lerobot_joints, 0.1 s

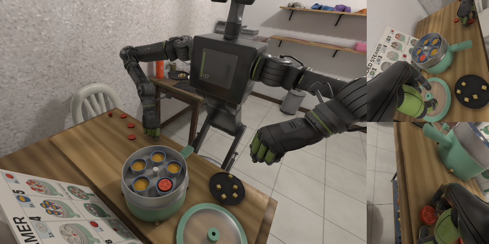R joints 57 66 -90 131 46 -41 21, 333 -149 829, 0 0 -100, 58 82 1, 29, tips 16 16 107, 16 77 108, 6 44 74, -10 40 66, -21 39 60. L joints 92 81 -77 110 114 -71 -32, 407 312 1067, 1 0 -100, -50 86 -1, 9, tips 15 -29 124, 15 -64 125, 6 -43 75, -10 -40 66, -21 -39 59. Torso joints 425. Base. Camera 772 302 1378, -67 -45 -59, -60 80 8
{"right_j1.pos": 56.8, "right_j2.pos": 65.8, "right_j3.pos": -90.1, "right_j4.pos": 130.6, "right_j5.pos": 46.4, "right_j6.pos": -40.6, "right_j7.pos": 20.9, "right_grip.pos": 30, "right_thumb_x.pos": 15.7, "right_thumb_y.pos": 16.4, "right_thumb_z.pos": 106.7, "right_index_x.pos": 16.0, "right_index_y.pos": 77.2, "right_index_z.pos": 107.8, "right_middle_x.pos": 6.1, "right_middle_y.pos": 43.7, "right_middle_z.pos": 74.4, "right_ring_x.pos": -10.2, "right_ring_y.pos": 40.1, "right_ring_z.pos": 66.3, "right_little_x.pos": -21.5, "right_little_y.pos": 39.3, "right_little_z.pos": 59.7, "left_j1.pos": 92.0, "left_j2.pos": 81.4, "left_j3.pos": -77.1, "left_j4.pos": 109.8, "left_j5.pos": 114.1, "left_j6.pos": -71.3, "left_j7.pos": -31.7, "left_grip.pos": 9, "left_thumb_x.pos": 15.2, "left_thumb_y.pos": -29.5, "left_thumb_z.pos": 124.3, "left_index_x.pos": 15.3, "left_index_y.pos": -63.9, "left_index_z.pos": 125.3, "left_middle_x.pos": 6.4, "left_middle_y.pos": -43.3, "left_middle_z.pos": 74.6, "left_ring_x.pos": -10.0, "left_ring_y.pos": -40.1, "left_ring_z.pos": 66.4, "left_little_x.pos": -21.0, "left_little_y.pos": -38.9, "left_little_z.pos": 59.3, "t1.pos": 425.2, "forward.pos": 0.0, "left.pos": 0.0, "turn_left.pos": 0.0}

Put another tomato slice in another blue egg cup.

{"right_j1.pos": 56.8, "right_j2.pos": 65.9, "right_j3.pos": -90.1, "right_j4.pos": 130.6, "right_j5.pos": 46.4, "right_j6.pos": -40.6, "right_j7.pos": 20.9, "right_grip.pos": 23, "right_thumb_x.pos": 16.7, "right_thumb_y.pos": 21.4, "right_thumb_z.pos": 106.7, "right_index_x.pos": 17.0, "right_index_y.pos": 72.2, "right_index_z.pos": 107.8, "right_middle_x.pos": 6.1, "right_middle_y.pos": 43.6, "right_middle_z.pos": 74.8, "right_ring_x.pos": -10.3, "right_ring_y.pos": 40.0, "right_ring_z.pos": 66.7, "right_little_x.pos": -20.6, "right_little_y.pos": 39.2, "right_little_z.pos": 59.3, "left_j1.pos": 92.0, "left_j2.pos": 81.4, "left_j3.pos": -77.1, "left_j4.pos": 109.8, "left_j5.pos": 114.1, "left_j6.pos": -71.3, "left_j7.pos": -31.7, "left_grip.pos": 9, "left_thumb_x.pos": 15.1, "left_thumb_y.pos": -29.6, "left_thumb_z.pos": 124.3, "left_index_x.pos": 14.7, "left_index_y.pos": -64.0, "left_index_z.pos": 125.5, "left_middle_x.pos": 6.3, "left_middle_y.pos": -43.3, "left_middle_z.pos": 75.0, "left_ring_x.pos": -9.8, "left_ring_y.pos": -40.2, "left_ring_z.pos": 66.8, "left_little_x.pos": -21.5, "left_little_y.pos": -38.9, "left_little_z.pos": 58.9, "t1.pos": 425.2, "forward.pos": 0.0, "left.pos": 0.0, "turn_left.pos": 0.0}
